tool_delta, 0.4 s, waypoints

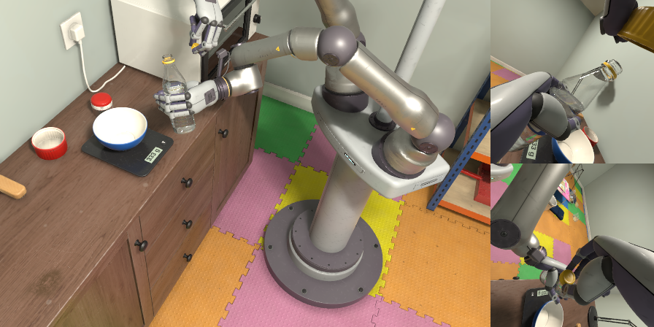R -63 681 997, -34 92 -19, 51 1 -86, 21, tips 16 31 136, 24 71 138, 5 65 137, -11 28 71. L -155 802 934, -97 22 10, 15 22 96, 9, tips 17 -38 134, 24 -67 135, 6 -61 135, -13 -63 130. Camera 997, 7 75 66, 100 -9 0

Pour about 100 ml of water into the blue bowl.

R498500496500495500485t502528490i498481493m500489494r500500500 L472442528503477525491t503487496i500506499m500499500r500501500
